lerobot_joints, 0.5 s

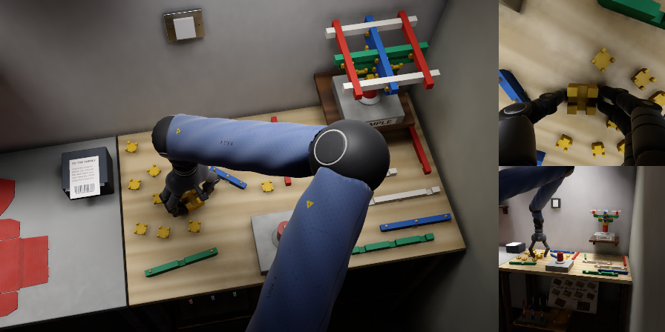R joints 115 10 -126 107 -53 16 45, 693 55 28, -1 2 -100, -75 66 2, 59, tips 0 -42 177, 15 40 178, -15 40 178. Torso joints 573. Base. Camera 169 -286 1343, 44 15 -88, 30 -95 -1
{"j1.pos": 115.3, "j2.pos": 9.8, "j3.pos": -125.6, "j4.pos": 106.7, "j5.pos": -52.9, "j6.pos": 15.7, "j7.pos": 45.5, "grip.pos": 39, "thumb_x.pos": 0.0, "thumb_y.pos": -42.0, "thumb_z.pos": 176.5, "index_x.pos": 15.2, "index_y.pos": 39.9, "index_z.pos": 177.9, "middle_x.pos": -15.2, "middle_y.pos": 39.9, "middle_z.pos": 177.9, "t1.pos": 573.4, "forward.pos": 0.0, "left.pos": 0.0, "turn_left.pos": 0.0}

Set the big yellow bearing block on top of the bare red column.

{"j1.pos": 115.2, "j2.pos": 9.8, "j3.pos": -125.6, "j4.pos": 106.7, "j5.pos": -52.8, "j6.pos": 15.6, "j7.pos": 45.5, "grip.pos": 24, "thumb_x.pos": 0.0, "thumb_y.pos": -29.7, "thumb_z.pos": 176.5, "index_x.pos": 15.2, "index_y.pos": 27.9, "index_z.pos": 177.9, "middle_x.pos": -15.2, "middle_y.pos": 27.9, "middle_z.pos": 177.9, "t1.pos": 573.5, "forward.pos": -0.1, "left.pos": 0.1, "turn_left.pos": 0.0}
